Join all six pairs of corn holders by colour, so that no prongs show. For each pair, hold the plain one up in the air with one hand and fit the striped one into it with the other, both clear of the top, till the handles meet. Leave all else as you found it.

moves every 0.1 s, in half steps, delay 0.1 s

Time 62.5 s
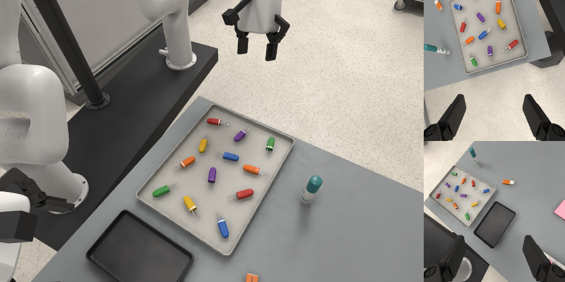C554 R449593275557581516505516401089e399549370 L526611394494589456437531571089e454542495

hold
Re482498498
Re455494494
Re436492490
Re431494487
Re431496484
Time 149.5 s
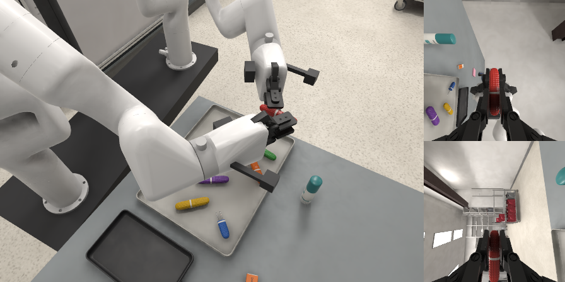C554 R535605334591500542500600500017e401541337 L530605344497498400501400502017e476542467

hold
hold
L497502500
hold
hold
R501498499501500499517 L497502500
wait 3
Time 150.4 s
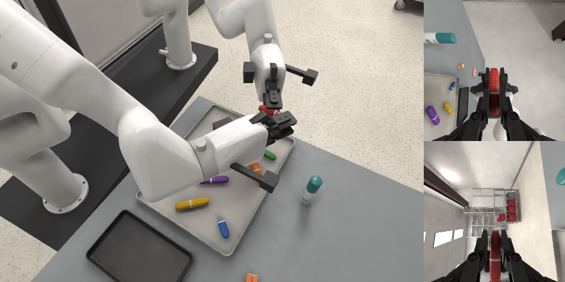C554 R535604333591499542501600500034e401541336 L530605344497498400501400502017e476542467

R494502500 L501498501500502500500
R487502496 L501500504503504497500
R473502487499502501500e484500538 L500500506509506494500
R459502479496504504500e474502556 L497502506514508489500
R448502476491506506500e464506575 L493502501520512483500
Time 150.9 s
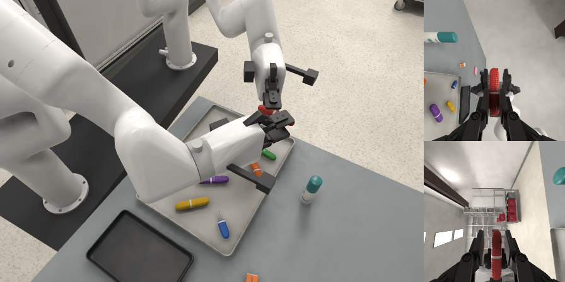C554 R531605331591500541500600500034e398541343 L530606345494502400498400498017e475542468

R439504467487510510500 L489506494524516479500
R437506464482514513500 L482506481528518478500
R441508466477518517500 L475508469527518476500
R445508467473520518500 L472510460528518475500
R448508467470520521500 L471512459527518473500
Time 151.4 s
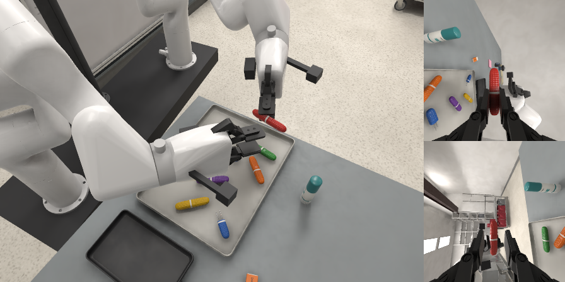C554 R516606324594516530488598486034e386547366 L525607341482525405478405479017e475542466

R446508466470520521500 L472514460527518473500
R449508466472520522500 L473522464526516472500
R446510466472520522500 L478526469524514470500
R445510464472516522500e460546548 L476528470523514469500
R438514463470512527500 L478534474523514469500
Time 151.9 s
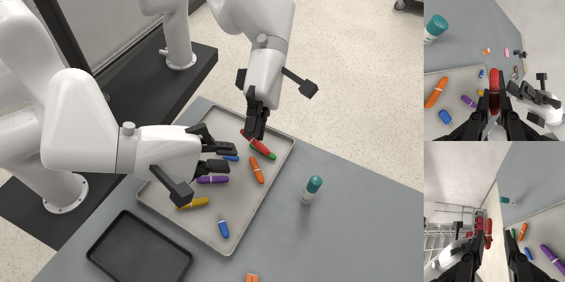C554 R502608315592538507466588466034e374558381 L519612332479550416451420464017e475544460

R435516460472506528500 L478536474523514469500
R432518460473502530500 L479538476523512469500
R431522459473500532500 L480540474523510466500
R432518460473498532500e494536531 L480544477521510465500
R434518461474494531500e503532531 L483544477521508465500
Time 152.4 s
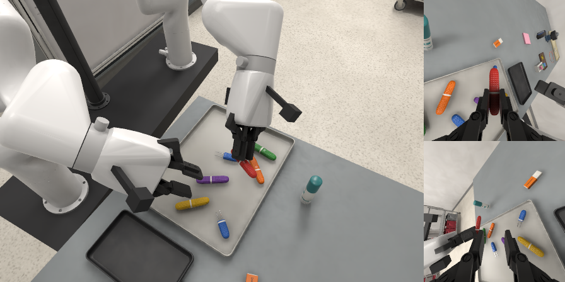C554 R485613305580560491445566448034e368567388 L513622326487571430428445458017e474547452

R434516461476488530500e507524524 L483548477521506465500
R437512464476484527500e510514516 L480546474519504465500
R439510464477480525500e513506510 L482550476519504465500
R442508467479476524500 L483552480519504468500
R444506466477474522500 L486552483514504472500
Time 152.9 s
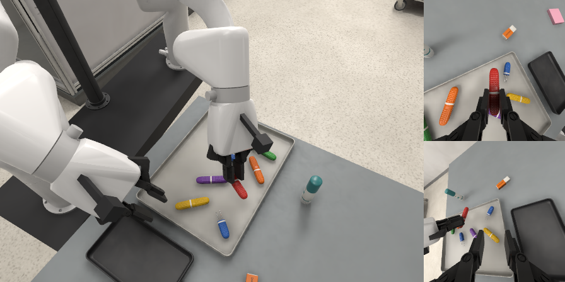C554 R469616296565574486440539430034e370571392 L509634320508583444413478455017e467552442

R446504469479472521500 L490552487511504477500
R449504471481476521500 L494552491509502486500e473524467
R458502477484480518500 L497542494504500493500
R468502481487486513500 L499530499
R480504486491490508500 L501518499
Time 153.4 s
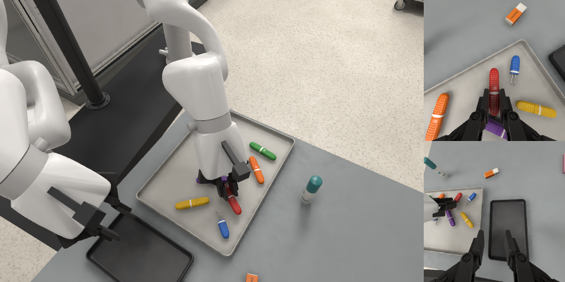C554 R456617289555582485452517414034e371570391 L507646317518585451410494456017e462557435

R490502493497494506500 L499510501500500500517
L500502500
hold
R500500500 L500500500
hold
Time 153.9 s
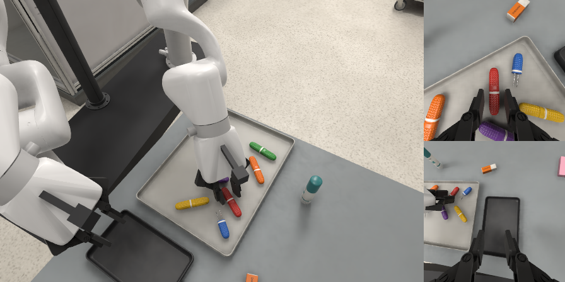C554 R454617288553584486455513412034e372569391 L507648317519585451411494456034e462558435

hold
R500500500497498500500 L499492504
R501500501496496501500 L497482508500502500500
R500502503494494503500 L493464507499504499500
R500504500493490504500 L490456501497506497500
R499508499491486506500 L485454482494510494500
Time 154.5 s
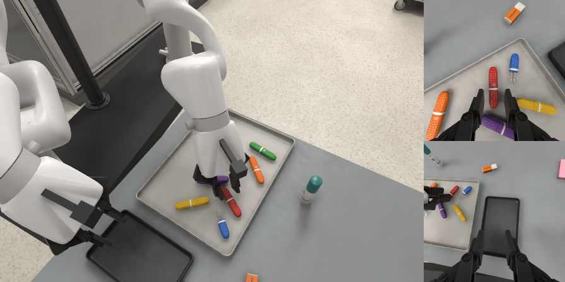C554 R454618288552584485459509409034e371569391 L505642318518584449409494458034e462555438

R500508500491486506500 L486462460494512491500
R500508500490488504500e500500500 L483480446493516490500
R500506500490488504500 L485494445493516490500
R500506500493492504500 L493506456493512493500
R500502500497494503500 L495508469494508494500
